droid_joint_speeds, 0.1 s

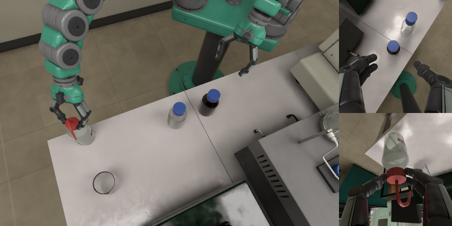R joints 18 19 -2 10 16 19 -119, 891 -368 160, 49 8 -87, -17 99 0, 33, tips 0 -24 144, 12 25 146, -12 27 146. L joints -18 0 -3 29 6 13 89, 529 56 253, 41 -11 -91, -26 -96 0, 79, tips 0 49 145, 12 -47 146, -12 -48 146. Camera 1020 -30 815, -39 -7 -92, -35 94 7

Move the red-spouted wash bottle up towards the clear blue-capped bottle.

[0.00, -0.01, 0.00, -0.02, -0.02, 0.03, 0.03, 0.86, 0.000, 0.000, 0.000, 0.000, 0.000, 0.000, 0.000, 0.000, 0.000, 0.00, 0.00, 0.00, 0.00, 0.00, 0.00, 0.00, 0.37, 0.000, 0.000, 0.000, 0.000, 0.000, 0.000, 0.000, 0.000, 0.000]
